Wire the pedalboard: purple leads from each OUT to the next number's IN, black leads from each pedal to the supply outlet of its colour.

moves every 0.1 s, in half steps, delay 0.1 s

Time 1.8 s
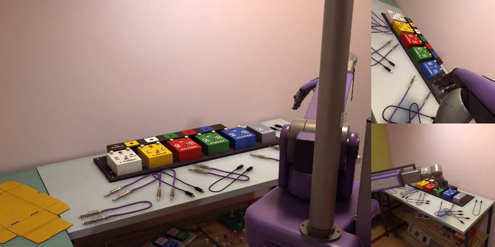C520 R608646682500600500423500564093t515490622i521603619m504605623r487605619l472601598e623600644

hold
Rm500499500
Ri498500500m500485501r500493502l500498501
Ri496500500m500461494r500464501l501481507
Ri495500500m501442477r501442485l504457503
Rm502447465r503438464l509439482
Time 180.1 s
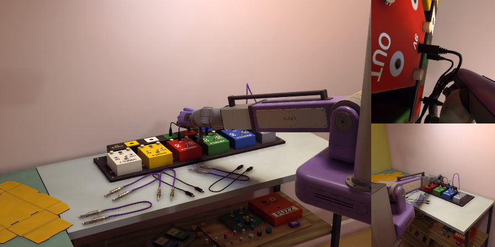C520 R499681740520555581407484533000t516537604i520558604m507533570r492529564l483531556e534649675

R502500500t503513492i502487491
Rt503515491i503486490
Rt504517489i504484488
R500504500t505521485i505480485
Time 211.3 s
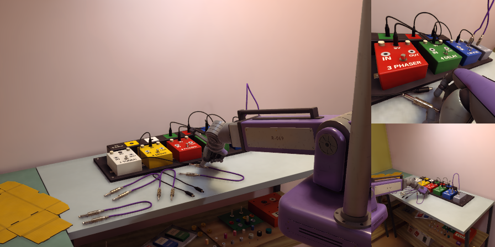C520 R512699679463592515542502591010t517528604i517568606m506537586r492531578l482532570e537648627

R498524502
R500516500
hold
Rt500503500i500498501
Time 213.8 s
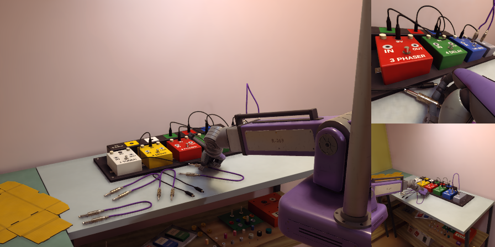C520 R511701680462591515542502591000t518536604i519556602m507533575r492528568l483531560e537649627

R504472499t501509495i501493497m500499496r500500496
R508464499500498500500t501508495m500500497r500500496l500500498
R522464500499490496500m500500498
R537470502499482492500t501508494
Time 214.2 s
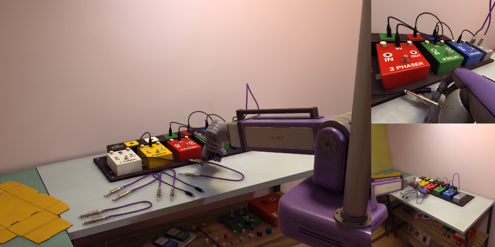C520 R513695680463592514539502592000t518536605i519557604m507532571r492528565l483531557e539644627

R547478504496478491500
R550482509498476488500
R547486514498474488500t501509494i502491495r499501498
R546488518500472488500t501511492i502490493
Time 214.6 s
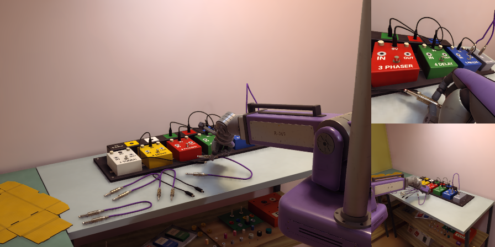C520 R522692681469595507524501597000t518536605i519557604m507532570r492528564l483531556e549640630

R547488522502472489500t502513491i503488492
R545486526502474489500t502515490i502487491r500500499
R545486526504474489500t502516488i500486491
R547486526506474489500t502518487i503486490
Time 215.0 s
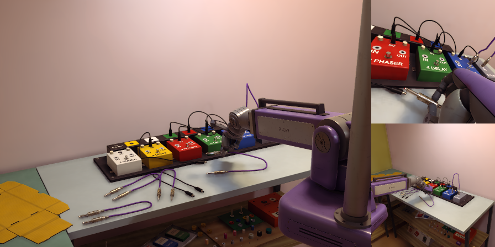C520 R530690685474597503508499600000t518537605i519556603m507532570r492529564l483531556e556638634

R551488525508474488500
R552486527508476488500
R552486527510476488500t503518486
R553488525510476488500
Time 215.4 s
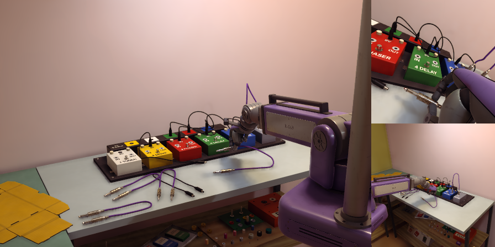C520 R542687692482598504487493599000t518537605i520556603m507532570r492529564l483531556e567636639

R555488525512476488500
R556488527514476487500
R555488525514478485500
R555490523514480485500
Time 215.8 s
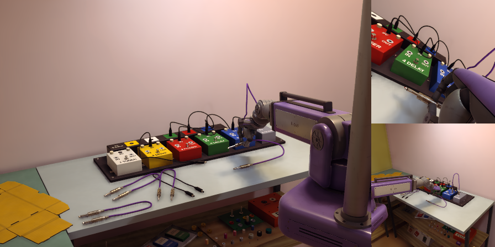C520 R553685697490599510470487595000t518537605i520556603m507532570r492529564l483531556e577635643

R555490523516480485500
R553488523518480487500
R544488521518480487500
R534486518518480487500
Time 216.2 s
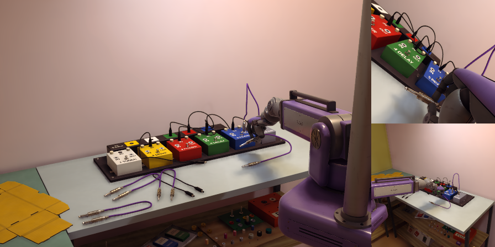C520 R563683702496598519458481589000t518537605i520556603m507532570r492529564l483531556e583635644

R521484517518482487500
R511482514516482487500i503486491
R502482512516480487500
R498482511518480487500t502514489i502490495m500500499
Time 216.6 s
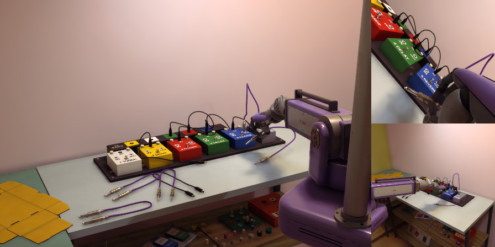C520 R567679706502595532443475578000t518537605i519556603m507532570r492529564l483531556e588634646

R492482510518480487500t501512490i501492496
R485484507518480487500t501509493i501495498
R481484505518480489500i501494497
R479484506518482489500
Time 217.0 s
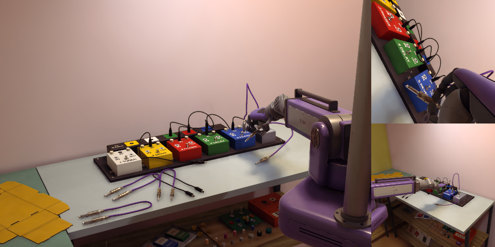C520 R564676708505590544430472566000t519537604i519558604m507532569r492529564l483531556e587634645

R479484506518482489500
R479484506518482487500
R481484505518482487500
R481484505518482487500
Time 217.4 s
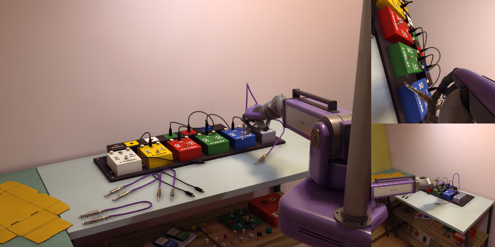C520 R560673709507584554421471554000t519537604i519558604m507532569r492529564l483531556e586634645

R479484506520482486500
R479484510520484486500
R480484512520484486500
R480484516520484486500
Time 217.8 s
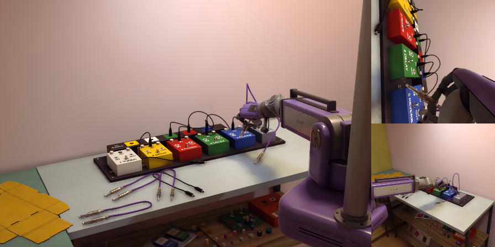C520 R556669712507574567412473539000t519537604i519558604m507532569r492529564l483531556e583634646

R481482518520486486500
R481482522522488486500
R480484524522488484500
R480486526522488484500t500509493i502491495
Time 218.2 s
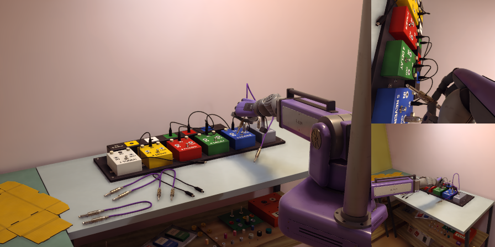C520 R552666716508564577407477528000t519537604i519558604m507532569r492529564l483531556e581634647

R481486528522488484500i501492496
R481490530522488484500i502491495
R479496532521488482500i501492496
R480502534519490482500t499508494
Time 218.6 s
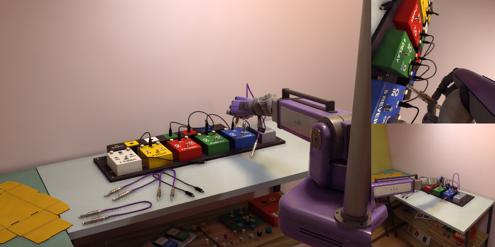C520 R548664722508551586403485517000t519537604i519557604m507532569r492529564l483531556e578635651

R479508532519490482500
R481514532519490482500
R483516527515492483500
R487514521512494486500
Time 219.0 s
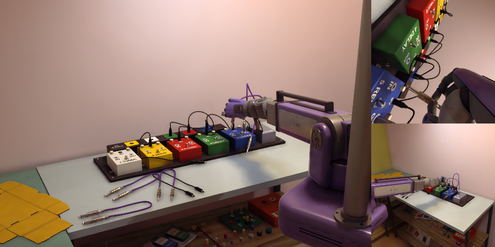C520 R544666729507538592401496509000t519537604i519558605m507532569r492529564l483531556e575639657

R494508511
hold
hold
hold
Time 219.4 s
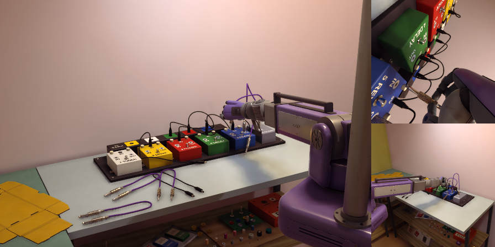C520 R542667731507535594400500507000t519537604i519558605m507532569r492529564l483531556e573641660

R500498498
hold
R500496498
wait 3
R502502498501498494500
R502508500500496490500
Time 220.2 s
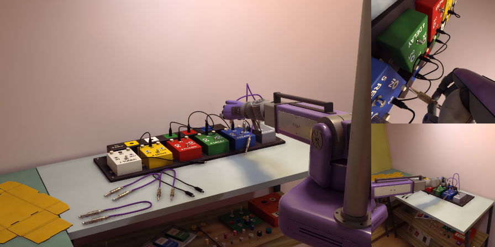C520 R542667731507535594400500507000t519537604i519558605m507532569r492529564l483531556e573641660

R500512500500494486500
R500514500500494486500
R500516500
R502520500
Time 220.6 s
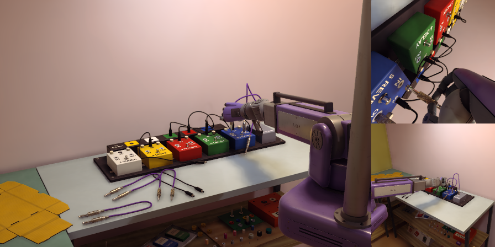C520 R542669731507534594400509504000t519537604i519558605m507532569r492529564l483531556e573641661

R502524498
R501522496
R499514496
hold
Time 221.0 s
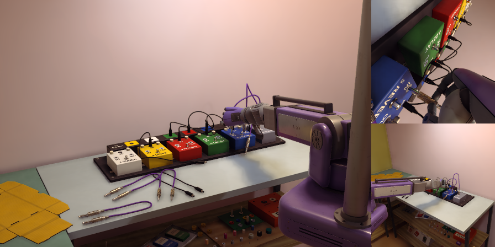C520 R543674731507534594401510504000t519537604i519558605m507532569r492529564l483531556e573645661

Rt500509493i502491494
Rt500511492i502489493
Rt501512491i503488492
R502504500t502518487i503483488m500500501
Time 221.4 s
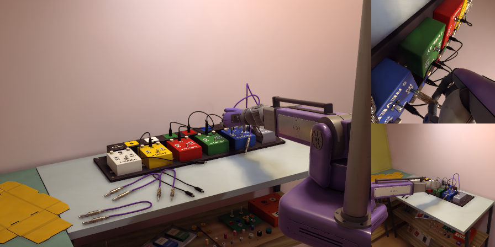C520 R542674731507534594401510503000t518537604i522557604m507532569r492529564l483531556e573645661

R502510500t502520484i501481485
R502514500t503520485i504483487
R500518500t503520484i504482487
R500518500t503521483i504481486
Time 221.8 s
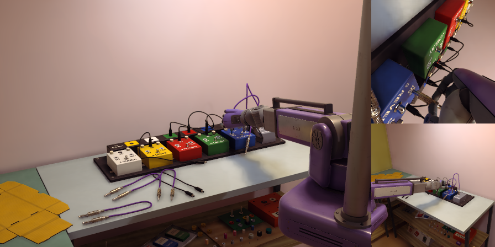C520 R542676731507534594401510504000t517537604i519557603m507532570r492529564l483531556e573647661

R500520500
R500522502t505521482
R500524502
R500520500
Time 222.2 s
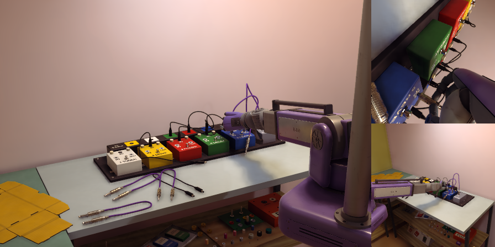C520 R542679731507534594401509504000t516538604i519557604m507532570r492529564l483531556e573649661

hold
R500510500t505520484i505480483
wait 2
R500502500502500498500t502511493i502489493
R500496500t501500500i500500501r500500501
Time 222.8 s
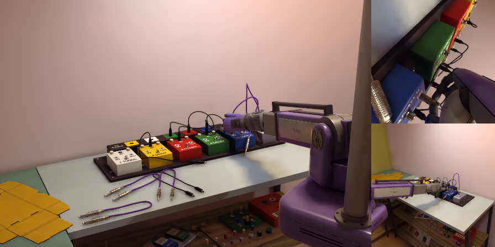C520 R542680731507534594400509504000t516538604i519557604m507532570r492529564l483531556e573650661

R500496500t500499500i500501500r500501500
Rr500500499
R500496500t499499499i499501500r500500499
Rt499499499i499501500
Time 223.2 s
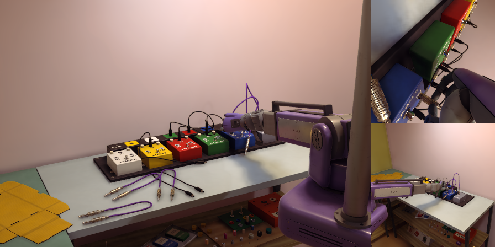C520 R542679731507534594401510504000t516536605i519558604m507532570r492529564l483531556e573650661

R500496500t499495500i498505501m500500501r500500501l500500501
R502496498t500491499i498510501m500502505r500500505l500501505
R499486484t501490501i498510501m500501506r499501509l500499507
R498476468t502495500i499505500m500502511l500501507
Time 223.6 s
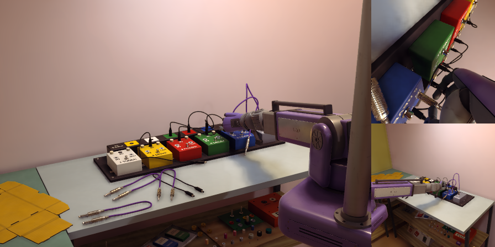C520 R542679731507533594401510504001t515532605i518563605m507533572r492529566l483531558e573649661

R498464456498498502500t502500500i500501500m500501507
R501454451495496505500m500501504r500501503l500500505
R507436458488490512500m500501503r500501503l500500505
R512422467481484518500r500501503
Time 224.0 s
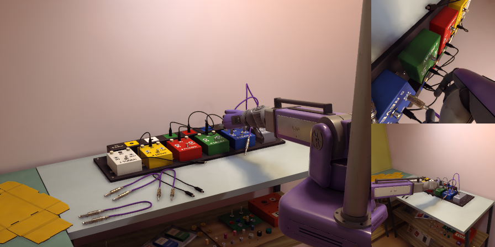C520 R542671722504536593400508502009t518527604i518568605m507534581r492530574l482531566e575640652

R516414477479482520500m500501503r500501503
R517418479479482520500m499501503l500501502
R515430481481486520500m499501503
R512446486486488515500m500501503l500501502
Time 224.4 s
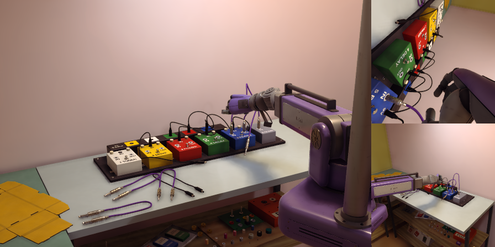C520 R544656717488548587401494490009t518528604i518568605m506535584r492531578l482531569e583626654

R507470493492492510500m500501502
R504488497l500501501
R500498500
hold
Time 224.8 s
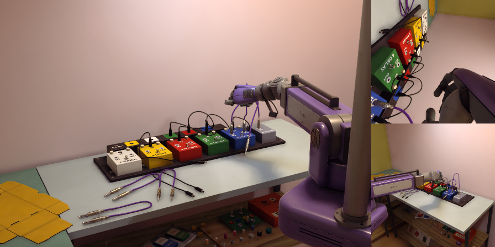C520 R545650715482552583402488486009t518528604i518568605m506536586r492531578l482532570e586623655

hold
hold
hold
R502500500
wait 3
R500504500
R500516500e500518498
